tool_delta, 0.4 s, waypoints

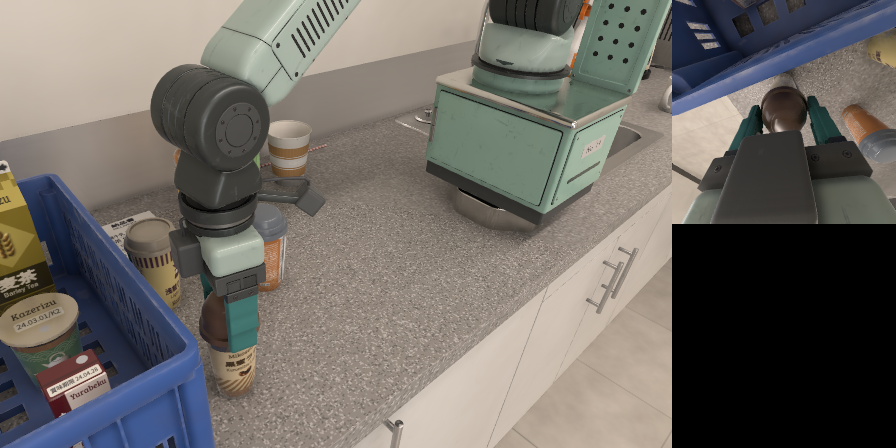R -96 378 382, 0 100 0, -51 0 86, 65. Camera 492, 3 56 83, 100 -5 0

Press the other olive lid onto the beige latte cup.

R500500498500499500493
